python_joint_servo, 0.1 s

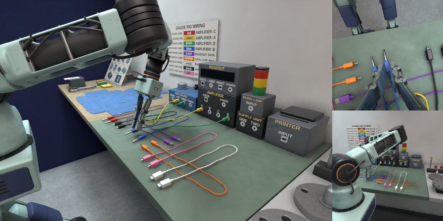R joints 35 72 77 96 -54 91 -131, 431 90 48, -41 -3 -91, -9 100 1, 12. Torso joints 304. Base. Camera 131 -537 355, 54 77 -35, 81 -58 -3
arm.servo_j([0.613, 1.264, 1.343, 1.680, -0.947, 1.584, -2.280])
arm.gripper.move(0.012)
torso.move(0.304)
base.move(0.000, 0.000, 0.000)

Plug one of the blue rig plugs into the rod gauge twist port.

arm.servo_j([0.618, 1.256, 1.365, 1.675, -0.936, 1.608, -2.277])
arm.gripper.move(0.000)
